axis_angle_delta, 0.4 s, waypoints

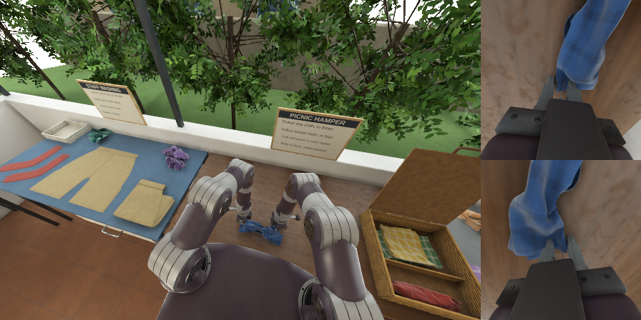R 391 -95 13, 0 0 -100, 91 42 0, 28. L 379 100 14, 0 0 -100, -100 4 0, 28. Base. Head 15 48. Camera 19 20 957, 64 17 -74, 26 -97 0

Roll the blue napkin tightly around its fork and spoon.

right position: 0.0 0.0 -0.1; rotation: 0.36 -0.93 0.09 0.1; gripper: 2.4
left position: 0.0 0.0 -0.2; gripper: 2.3
base: 0.0 0.0 0.0
